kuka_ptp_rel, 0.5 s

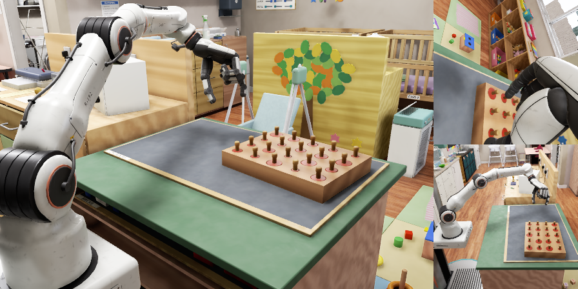R joints -25 48 45 -74 95 26, 793 163 204, -11 -34 -93, 86 -50 8, 57, tips 24 13 176, 21 120 178, 9 62 105, -14 57 93, -31 56 84. Torso joints 446. Base. Camera -171 -627 494, 70 62 -35, 65 -76 -3

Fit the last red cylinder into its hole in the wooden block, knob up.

PTP_REL {A1 -6.01, A2 0.20, A3 1.49, A4 0.93, A5 -2.37, A6 2.22}
GRIP(57.3)
